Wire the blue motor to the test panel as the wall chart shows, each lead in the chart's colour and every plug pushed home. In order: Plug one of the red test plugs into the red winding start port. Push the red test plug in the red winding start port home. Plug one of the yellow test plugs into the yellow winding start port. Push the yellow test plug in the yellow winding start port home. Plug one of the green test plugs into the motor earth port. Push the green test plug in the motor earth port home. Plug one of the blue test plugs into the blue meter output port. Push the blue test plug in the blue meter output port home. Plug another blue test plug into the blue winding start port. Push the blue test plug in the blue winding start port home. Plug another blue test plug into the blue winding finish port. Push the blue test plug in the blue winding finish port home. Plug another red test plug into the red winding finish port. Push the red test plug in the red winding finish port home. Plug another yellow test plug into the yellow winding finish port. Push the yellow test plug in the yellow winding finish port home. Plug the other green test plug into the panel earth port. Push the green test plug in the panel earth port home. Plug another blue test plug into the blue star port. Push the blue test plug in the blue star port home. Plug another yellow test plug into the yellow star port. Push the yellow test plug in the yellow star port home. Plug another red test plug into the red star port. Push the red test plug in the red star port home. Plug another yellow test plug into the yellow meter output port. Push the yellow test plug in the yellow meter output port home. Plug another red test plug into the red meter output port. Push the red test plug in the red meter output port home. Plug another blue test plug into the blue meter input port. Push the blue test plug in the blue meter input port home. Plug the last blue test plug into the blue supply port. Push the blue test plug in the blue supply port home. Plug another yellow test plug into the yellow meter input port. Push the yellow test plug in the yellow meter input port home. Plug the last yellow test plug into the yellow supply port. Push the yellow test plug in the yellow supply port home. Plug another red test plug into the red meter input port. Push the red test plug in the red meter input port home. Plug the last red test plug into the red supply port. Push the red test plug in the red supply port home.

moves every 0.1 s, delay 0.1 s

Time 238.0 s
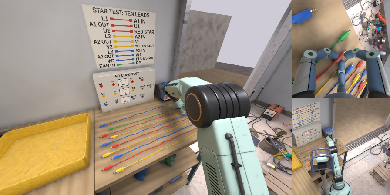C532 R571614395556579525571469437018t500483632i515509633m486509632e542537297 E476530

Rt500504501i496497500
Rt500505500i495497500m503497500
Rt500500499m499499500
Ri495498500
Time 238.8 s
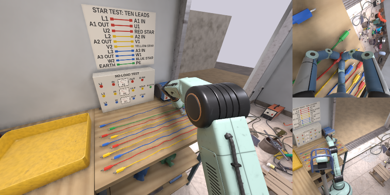C532 R571614395556579525571469437008t500487633i508505632m488508632e542537297 E476530

R501495500
R498485499
R495476497
R494474497
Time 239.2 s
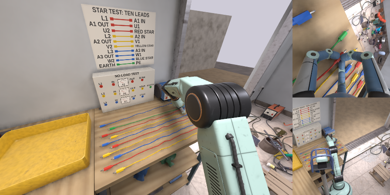C532 R570612394556579525571469437006t500487633i505503630m488508633e541537296 E476530

R494479498
R496489499
hold
hold
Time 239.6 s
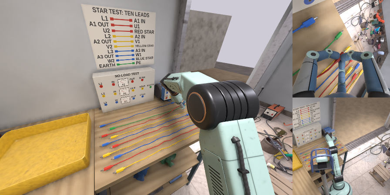C532 R568603393557579525571469437006t500487633i505503630m488508633e541535293 E476530

R499498500500495500500
R496497501501490499500
R494495501501483499500
R491493501501476499500
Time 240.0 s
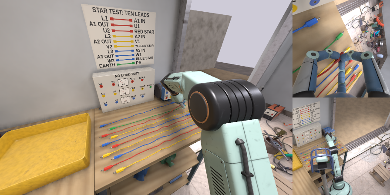C532 R567602394555578529575469442006t500487633i505503630m488508633e541533291 E476530

R490492501501472499500
R489492501501470499500
R488493502501469500500
R488495502501469500500
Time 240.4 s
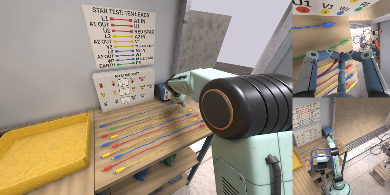C532 R563599395541577550591467476006t500487633i505503629m488508633e543527281 E476530

R488497501502470500500
R488498501502470500500
R489499501501472500500
R490500502501473501500
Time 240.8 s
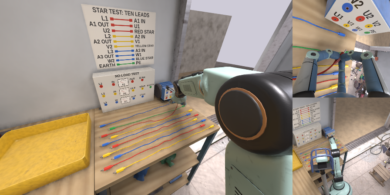C532 R556597396515575564593466518006t500487633i505503629m488508633e544523273 E476530

R490502502502473501500
R489503503502471501500
R489504505502474501500
R489504508502478501500
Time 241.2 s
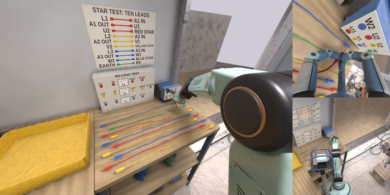C532 R551598397488574566578466552006t500488633i505503629m488508633e546523274 E476530

R490504509501486501500
R493502509500493500500
R496502506
hold
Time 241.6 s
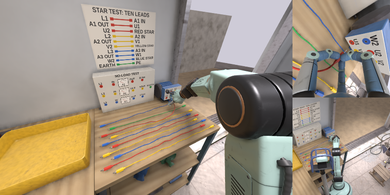C532 R547600400473573563565465568005t500488633i505503629m488508633e548526280 E476530

hold
hold
R498500504
R497501508501499501500
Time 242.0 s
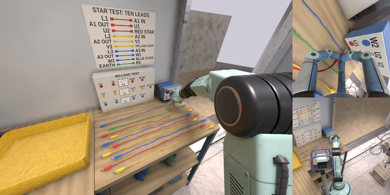C532 R547600401473573563565465568005t500488633i505503629m488508633e548526281 E476530

R496502511i500500501
R495501512
R495501510
R496500508
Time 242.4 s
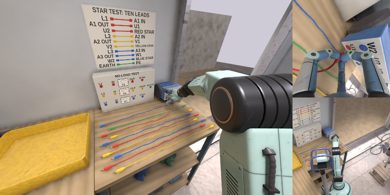C532 R545600406472572563564465568006t500488633i505503630m488508633e548528284 E476530

R497500507
R498500505
R499500502
hold
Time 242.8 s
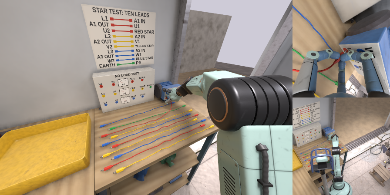C532 R543601408472572563564465568006t500487633i505503630m488508633e548529286 E476530

hold
hold
R499500501503499501500t500507495i497498498m509494493
R499499501506499502500t500510493i492495494m513491489
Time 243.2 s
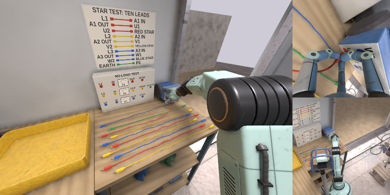C532 R543600408472572564564465568006t500487633i505503630m488508633e548529286 E476530

R500499501507500503500t500511492i491494493m515491488
R500499502505500502500i492495494
R499500504503500501500t500512491i494496496
R498500504i495497497
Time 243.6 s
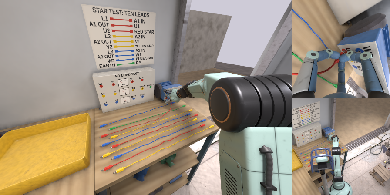C532 R543600409469566569565462566004t500487633i502502627m488508633e548528285 E476530

R498500504
hold
Ri496497499m515490487
hold
